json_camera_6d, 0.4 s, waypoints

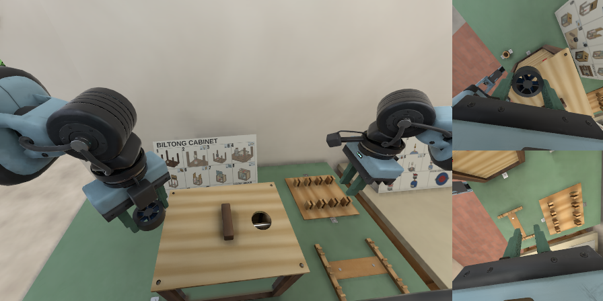R 320 92 431, 2 76 65, 7 -65 76, 26. L -157 127 335, -1 77 64, 64 -49 59, 56. Base. Head -6 40. Camera 660, 0 -76 -65
{"right": {"position": [0.320, 0.092, 0.431], "rotation": [-0.998, -0.029, 0.062, 0.066, -0.645, 0.761], "gripper": 0.026}, "left": {"position": [-0.157, 0.127, 0.335], "rotation": [-0.769, -0.412, 0.489, 0.639, -0.487, 0.595], "gripper": 0.056}, "base": [0.000, 0.000, 0.000], "head": [-0.098, 0.701]}

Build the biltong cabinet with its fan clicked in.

{"right": {"position": [0.320, 0.092, 0.431], "rotation": [-0.998, -0.030, 0.061, 0.066, -0.645, 0.762], "gripper": 0.026}, "left": {"position": [-0.008, 0.118, 0.347], "rotation": [-0.769, -0.410, 0.491, 0.640, -0.492, 0.591], "gripper": 0.046}, "base": [0.000, 0.000, 0.000], "head": [-0.099, 0.703]}
